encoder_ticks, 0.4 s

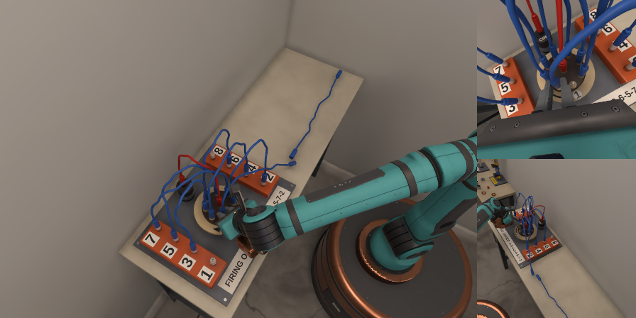R joints -24 1 108 -42 59 -98, 713 152 128, 50 -40 -77, -63 -77 0, 16. Camera 625 523 1014, 8 -53 -84, -98 -17 2
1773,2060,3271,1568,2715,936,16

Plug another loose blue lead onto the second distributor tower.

1774,2063,3280,1563,2708,936,0
